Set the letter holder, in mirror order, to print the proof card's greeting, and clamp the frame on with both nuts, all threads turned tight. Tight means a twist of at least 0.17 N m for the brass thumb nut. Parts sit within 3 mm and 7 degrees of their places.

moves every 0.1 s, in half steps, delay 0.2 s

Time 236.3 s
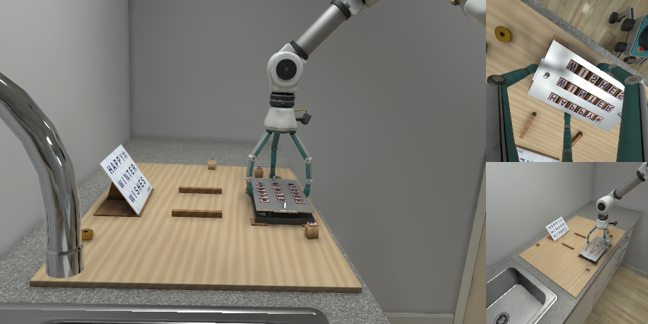C514 R522575501500600500505500400139t500427700i567539701m434540700e586439510

Rt500497500i502501500m498501500
Rt500490500i507504500m493503500
Rt500490500i507504499m493503500
Ri504502499
hold
Rt500499500
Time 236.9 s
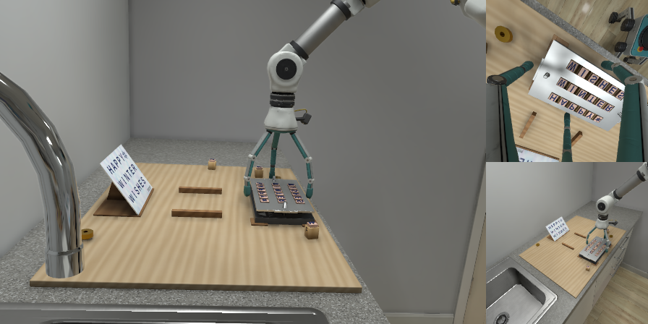C514 R522575501500600500505500400159t500415700i574543700m426543699e586439510

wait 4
R503496500
R503492500
R501486498
R501478498
R502470497
R502466497501498498500
R503466500501496498500
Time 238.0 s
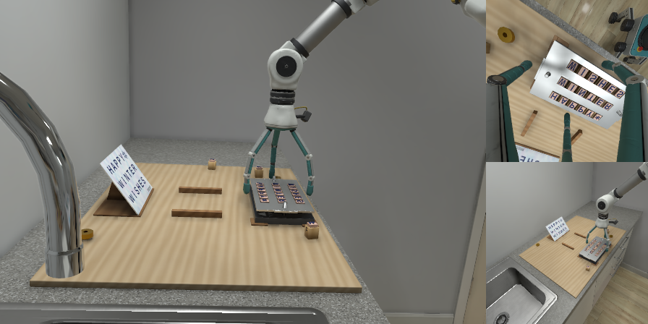C514 R522573502500600500505500400160t500413700i575543700m425544699e587438509

R502472504500488500500t500504500i495497500m505497500
R503482507500480500500t500510500i490494500m510494500
R503490512500468500500t500511500i490494500m510494500e513518512
R505496516500458500500t500510500i490494500m510494500e514524515
R505498521500448500500t500510499i490494500m510494500
